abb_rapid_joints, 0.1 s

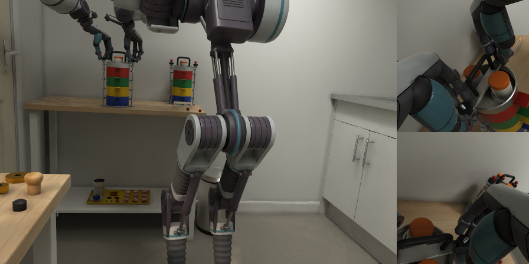R joints 126 -3 -98 90 -112 107 -44, 682 227 1038, 10 3 -99, 71 -70 5, 23, tips 21 36 153, 33 78 154, 9 82 155. L joints -29 109 48 102 121 -44 -28, 703 374 1038, -3 -9 -100, -71 70 -5, 23, tips 21 -37 153, 34 -81 155, 8 -78 154. Torso joints 443. Base. Camera -1094 407 1023, 93 -30 -20, -29 -95 7
T_ROB_R: MoveAbsJ [125.7,-3.1,-98.5,90.0,-112.0,107.1,-44.3], vmax, fine, tool0;
T_ROB_R: g_MoveTo 22.8;
T_ROB_R: Set_thumb [20.6,36.4,152.5];
T_ROB_R: Set_index [33.2,77.6,154.1];
T_ROB_R: Set_middle [9.1,81.7,154.9];
T_ROB_L: MoveAbsJ [-29.0,109.5,48.4,102.0,121.1,-43.9,-27.6], vmax, fine, tool0;
T_ROB_L: g_MoveTo 22.9;
T_ROB_L: Set_thumb [21.4,-36.6,152.9];
T_ROB_L: Set_index [34.2,-81.5,154.6];
T_ROB_L: Set_middle [8.4,-78.2,153.8];
Set_torso [443.5];
Set_base [0.0,0.0,0.0];

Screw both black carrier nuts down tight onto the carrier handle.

T_ROB_R: g_MoveTo 26.6;
T_ROB_R: Set_thumb [20.7,34.3,152.6];
T_ROB_R: Set_index [33.2,79.5,154.1];
T_ROB_R: Set_middle [9.1,83.9,153.9];
T_ROB_L: g_MoveTo 27.2;
T_ROB_L: Set_thumb [21.5,-34.5,152.9];
T_ROB_L: Set_index [34.2,-82.5,154.6];
T_ROB_L: Set_middle [8.4,-80.5,153.8];
